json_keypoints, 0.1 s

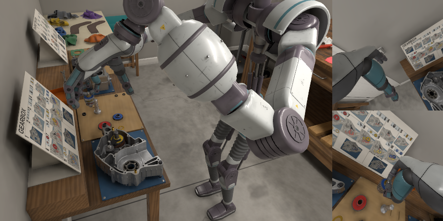R 761 -217 190, 6 0 -100, 100 1 6, 1, tips 24 43 133, 27 73 136, 9 55 79. L 730 302 521, 0 0 -100, -100 0 0, 119, tips 22 14 152, 30 -130 154, 6 -130 154. Base. Camera 773 871 895, -29 -74 -61, -94 35 3
{"right": {"points": [753.4, -217.7, 309.5, 749.9, -217.3, 189.1, 771.2, -217.2, 190.3], "thumb": [24.1, 42.6, 133.1], "index": [26.7, 73.4, 135.8], "middle": [8.7, 55.1, 79.3]}, "left": {"points": [730.4, 302.4, 640.8, 660.5, 302.0, 521.0, 799.5, 301.9, 520.5], "thumb": [21.5, 13.6, 151.9], "index": [29.9, -129.6, 153.6], "middle": [5.8, -130.1, 154.5]}, "base": [0.0, 0.0, 0.000]}

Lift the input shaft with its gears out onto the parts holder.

{"right": {"points": [765.8, -250.5, 290.4, 764.0, -250.2, 170.0, 783.9, -250.2, 171.4], "thumb": [26.1, 52.5, 129.1], "index": [28.7, 63.4, 129.8], "middle": [8.7, 56.1, 78.3]}, "left": {"points": [730.0, 302.6, 640.7, 660.0, 302.2, 521.0, 799.0, 302.2, 520.4]}, "base": [0.1, -0.1, 0.000]}
